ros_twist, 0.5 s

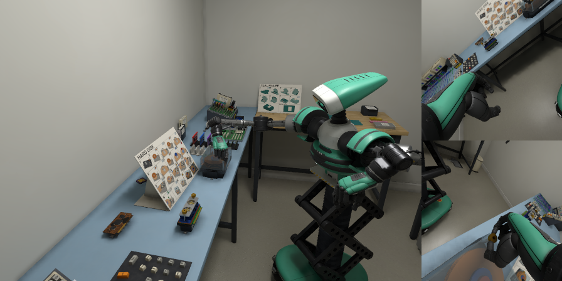R 533 -278 108, 0 1 -100, 0 100 1, 8, tips 17 30 107, 18 62 107, 6 44 67, -10 42 60, -21 40 54. L 330 403 224, -1 0 -100, -87 50 1, 21, tips 15 -22 125, 15 -72 126, 7 -43 74, -10 -40 66, -21 -39 60. Base. Camera 955 1002 762, -25 -90 -37, -96 27 -2

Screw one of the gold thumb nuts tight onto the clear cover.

right_twist: {linear: {x: 0.001, y: -0.001, z: -0.001}, angular: {x: 0.00, y: 0.00, z: -0.88}}
right_gripper: {position: 0.005}
right_thumb: {thumb_x: 0.000, thumb_y: 0.000, thumb_z: 0.000}
right_index: {index_x: 0.000, index_y: 0.000, index_z: 0.000}
right_middle: {middle_x: 0.000, middle_y: 0.000, middle_z: 0.000}
right_ring: {ring_x: 0.000, ring_y: 0.000, ring_z: 0.002}
right_little: {little_x: 0.000, little_y: 0.000, little_z: 0.000}
left_twist: {linear: {x: 0.000, y: 0.000, z: 0.000}, angular: {x: 0.00, y: 0.00, z: 0.00}}
left_gripper: {position: 0.021}
left_thumb: {thumb_x: 0.000, thumb_y: 0.000, thumb_z: 0.000}
left_index: {index_x: 0.000, index_y: 0.000, index_z: 0.000}
left_middle: {middle_x: 0.000, middle_y: 0.000, middle_z: 0.000}
left_ring: {ring_x: 0.000, ring_y: 0.000, ring_z: 0.000}
left_little: {little_x: 0.000, little_y: 0.000, little_z: 0.000}
cmd_vel: {linear: {x: 0.000, y: 0.000}, angular: {z: 0.000}}
